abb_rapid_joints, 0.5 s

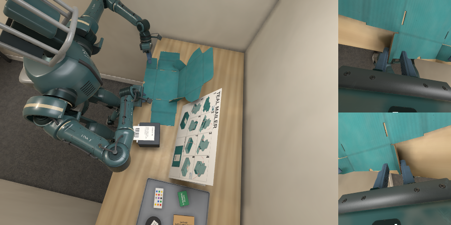R joints 94 29 -103 127 67 -58 111, 351 16 833, 21 40 -89, -5 -91 -42, 28. L joints 104 90 -114 124 101 -60 30, 362 302 831, 18 -42 -89, -2 -91 42, 28. Torso joints 290. Base. Camera 490 -429 1655, 2 40 -92, 100 5 4
T_ROB_R: MoveAbsJ [93.6,28.9,-103.5,127.1,67.4,-57.7,110.7], vmax, fine, tool0;
T_ROB_R: g_MoveTo 28.1;
T_ROB_L: MoveAbsJ [104.1,90.2,-114.2,124.1,100.6,-59.5,29.8], vmax, fine, tool0;
T_ROB_L: g_MoveTo 28.1;
Set_torso [290.4];
Set_base [0.0,0.0,0.0];

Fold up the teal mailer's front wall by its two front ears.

T_ROB_R: MoveAbsJ [85.2,20.9,-110.3,135.8,26.1,-77.0,139.7], vmax, fine, tool0;
T_ROB_R: g_MoveTo 0.2;
T_ROB_L: MoveAbsJ [102.6,104.3,-125.7,136.0,74.7,-32.5,40.0], vmax, fine, tool0;
T_ROB_L: g_MoveTo 0.3;
Set_torso [288.4];
Set_base [0.2,0.1,0.0];
